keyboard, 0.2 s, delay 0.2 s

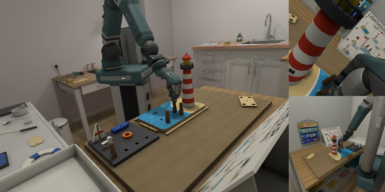R 94 280 697, 1 100 -1, 58 -1 -82, 0, tips 15 40 124, 17 51 125, 6 44 71. Base. Camera 1239, -4 34 94, 99 12 0

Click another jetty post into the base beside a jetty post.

> r3 middle 0 0 -3
